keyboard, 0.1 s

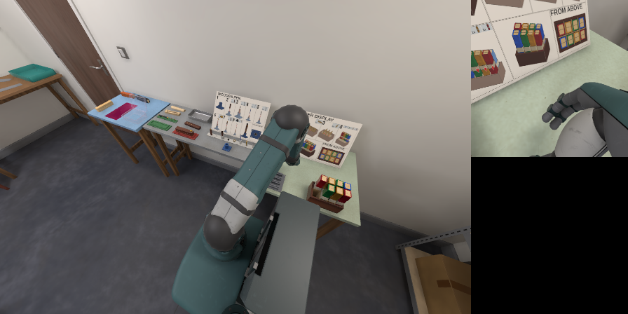R 315 777 604, -31 85 43, 95 31 7, 48, tips 15 15 124, 24 79 125, 7 79 125. Base. Head -64 50. Camera 855, 0 77 64, 100 0 0

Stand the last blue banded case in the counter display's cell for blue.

> x1 B 31 -1 -2.3
